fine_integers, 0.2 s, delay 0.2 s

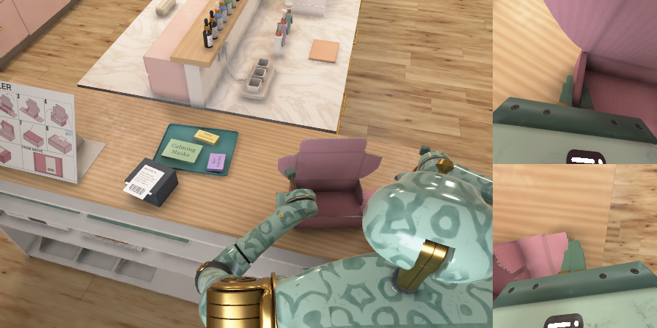R 544 -261 46, 34 0 -94, 0 -100 0, 0. L 542 87 24, 64 0 -77, 0 -100 -1, 9. Base. Camera -141 220 1007, 64 1 -76, -1 -100 -2
54417,-26130,4621,-30918,16,-5360,0,54231,8670,2376,-29523,69,-10583,909,0,0,0

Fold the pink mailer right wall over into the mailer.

54671,-22319,5326,-28514,-619,-4929,0,54389,8792,1133,-29474,41,-10686,0,-2,-6,-6
